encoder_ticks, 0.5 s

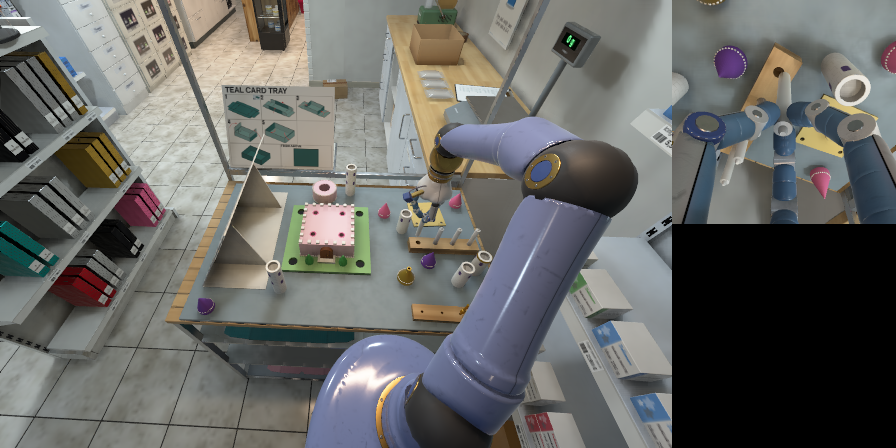R joints 34 35 34 92 -23 59 7, 551 -90 169, 0 -1 -100, 100 -2 0, 8, tips 0 -12 146, 10 6 146, -10 6 146. Torso joints 588. Base. Camera 17 153 758, 64 2 -77, 3 -100 0
2435,2451,2433,3091,1791,2725,2133,8,0,-12,146,10,6,146,-10,6,146,588,0,0,2048

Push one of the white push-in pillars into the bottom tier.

2285,2454,2430,3011,1807,2803,2298,0,0,4,137,-11,-6,131,11,-6,131,587,0,0,2048
